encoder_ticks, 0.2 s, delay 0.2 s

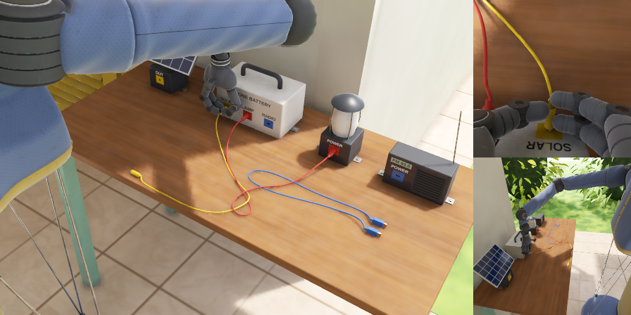R joints 80 20 -105 82 -70 -8 58, 804 -43 43, 2 1 -100, -7 100 0, 1, tips 0 -15 160, 15 7 162, -15 11 161. Torso joints 851. Base. Camera -352 -986 1068, 62 47 -63, 61 -79 2
2955,2277,855,2983,1255,1955,2707,1,0,-15,160,15,7,162,-15,11,161,851,0,0,2048

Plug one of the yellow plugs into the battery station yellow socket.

2955,2272,855,2969,1256,1959,2697,0,0,11,140,15,-17,145,-15,-10,147,851,0,0,2048
